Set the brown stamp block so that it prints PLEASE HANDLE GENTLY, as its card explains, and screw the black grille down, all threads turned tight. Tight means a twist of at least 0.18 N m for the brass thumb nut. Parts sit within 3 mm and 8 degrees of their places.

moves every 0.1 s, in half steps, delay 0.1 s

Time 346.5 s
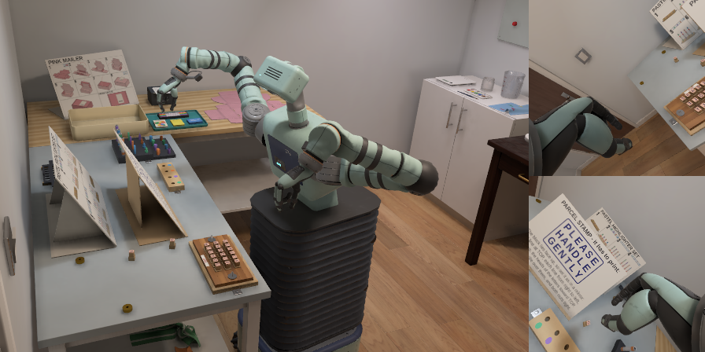C526 R418666721500600500415500447010t513523604i513555605m505536562e481642790 L524666552500600500585500553010t513477605i512445605m505463562e613651572

B522457544
B518464537
B514471530
B510479521
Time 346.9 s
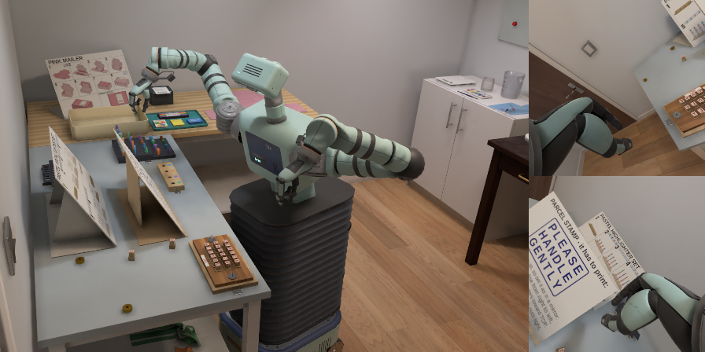C526 R396666713500600500424500435010t513523604i513555605m505536562e449642790 L524666560500600500576500565010t513477605i512445605m505463562e610651592

B506487513
hold
hold
hold
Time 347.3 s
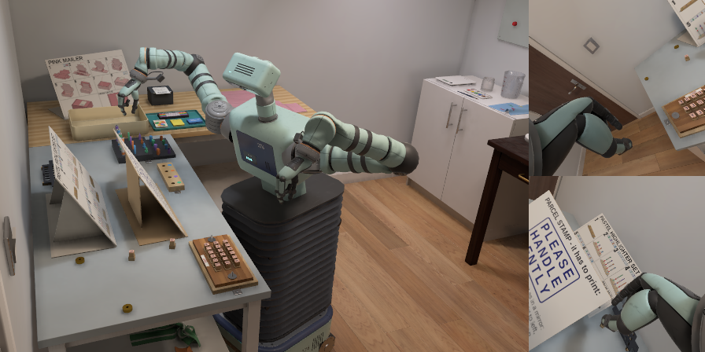C526 R389666709500600500427500432010t513523604i513555605m505536562e439642789 L525666562500600500573500568010t513477605i512445605m505463562e608651599

Rt499498501i500504500m500501501
Rt499485502i500519500m499503510
Rt499466498i501537495m498525531
Rt499458490i501543488m497551532
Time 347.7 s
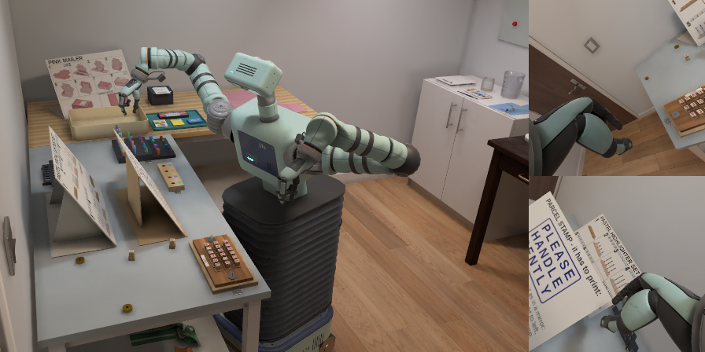C526 R390666709500600500427500432018t512519606i512562606m505537565e439642789 L525666562500600500573500568010t513477605i512445605m505463562e608651598

Rt500463485i503532487m499563517
Rt500476485i503517490m500552497
Rt501488490i504509493m501528492
Rt501495495
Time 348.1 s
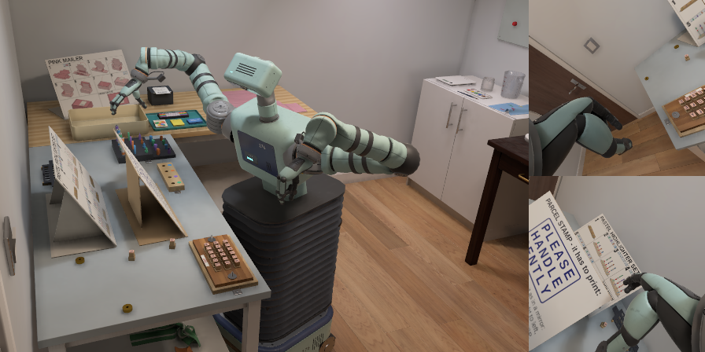C526 R390666709500600500427500432081t512474594i515605593m503600596e439642789 L525666562500600500573500568010t513477605i512445605m505463562e608651598

hold
R499496501
R483492498497500500500
R456486495494502500500
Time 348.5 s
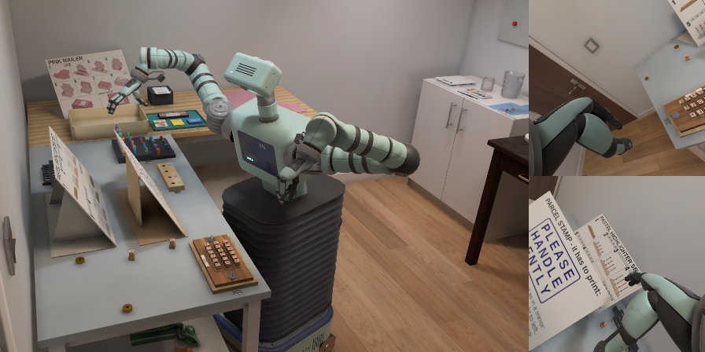C526 R390666709500600500426500432081t513469589i518610589m503610591e439642789 L525666562500600500573500568010t513477605i512445605m505463562e608651598

R425484493490504502500
R396488494489506503500
R372498496489510503500
R354512501489514503500
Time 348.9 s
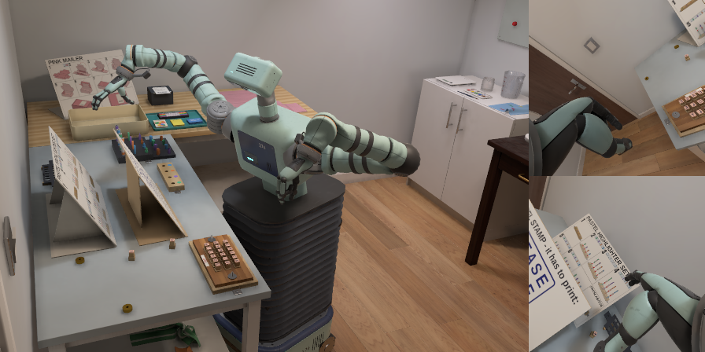C526 R374663707499600494425495434081t513469589i518610589m504610591e430643784 L525666562499600500573500568010t513477605i512445605m505463562e608651598

R343532510492516503500
R342558523497520503500
R353580532503522503500
R369596542507522501500
